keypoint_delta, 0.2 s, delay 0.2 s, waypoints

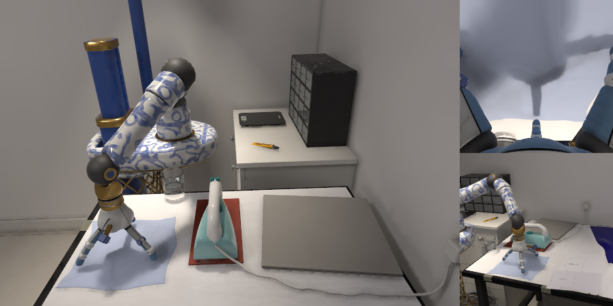R -315 608 649, 1 100 0, -89 0 46, 142, tips 0 -109 127, 95 55 129, -95 55 129. Camera 618, -2 45 90, 100 4 0

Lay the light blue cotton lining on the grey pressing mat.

R499513499501499501500502499t500500500i500500500m500500500
